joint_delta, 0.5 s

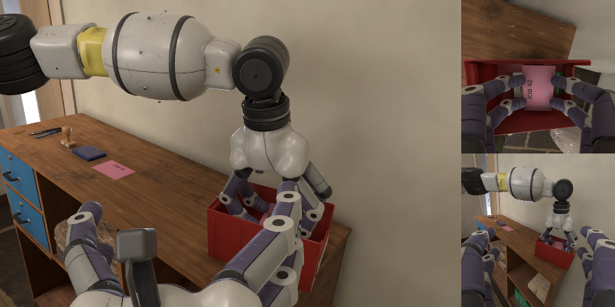R joints 44 49 -29 143 54 -46 109, 603 -96 1225, 60 80 -7, 79 -59 16, 202, tips 29 -117 235, 29 116 235, -29 116 235, -29 -116 235. L joints 109 8 -103 63 -78 82 -9, 890 30 1048, 22 -3 -98, 44 -89 12, 54, tips 29 40 219, 29 -40 219, -29 -40 219, -29 41 220. Torso joints 582. Camera 429 -383 1472, 57 72 -41, 80 -60 5

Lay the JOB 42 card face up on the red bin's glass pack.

R499500500500501502499500i500500500m500500500r500500500 L440503529437549500444497t500499500i500502500m500502500r500497500
